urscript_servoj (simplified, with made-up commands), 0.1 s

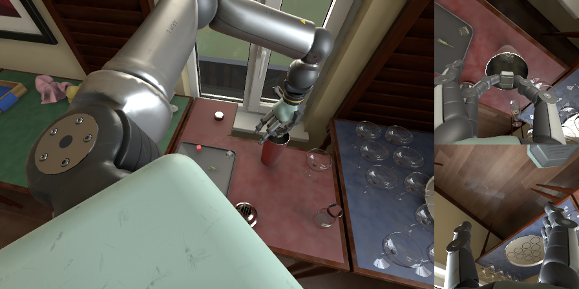R joints -10 123 -1 102 -70 29 20, 424 -541 1082, 0 0 -100, 0 100 0, 126, tips 0 -75 145, 23 74 147, 0 74 147, -23 74 147. L joints 105 43 -119 93 -71 10 -63, 557 286 934, -1 0 -100, 92 -38 -1, 19, tips 0 19 144, 23 -78 145, 0 -17 146, -23 -79 145. Torso joints 761. Base. Head 52 53. Camera 101 57 1479, 37 47 -80, 79 -62 0
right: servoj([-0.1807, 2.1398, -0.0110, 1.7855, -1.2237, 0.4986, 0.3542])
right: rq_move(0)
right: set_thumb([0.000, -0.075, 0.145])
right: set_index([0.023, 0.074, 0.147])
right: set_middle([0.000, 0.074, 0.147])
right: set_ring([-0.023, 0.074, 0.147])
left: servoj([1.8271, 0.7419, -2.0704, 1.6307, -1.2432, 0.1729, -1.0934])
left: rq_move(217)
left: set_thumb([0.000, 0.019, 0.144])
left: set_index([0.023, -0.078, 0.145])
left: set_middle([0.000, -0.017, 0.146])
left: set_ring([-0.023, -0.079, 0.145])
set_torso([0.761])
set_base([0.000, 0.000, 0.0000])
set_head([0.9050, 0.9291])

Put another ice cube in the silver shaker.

left: servoj([1.8285, 0.7436, -2.0703, 1.6317, -1.2443, 0.1729, -1.0941])
left: rq_move(247)
left: set_thumb([0.000, 0.013, 0.142])
left: set_index([0.023, -0.079, 0.145])
left: set_middle([0.000, -0.007, 0.143])
set_base([0.000, 0.000, -0.0002])
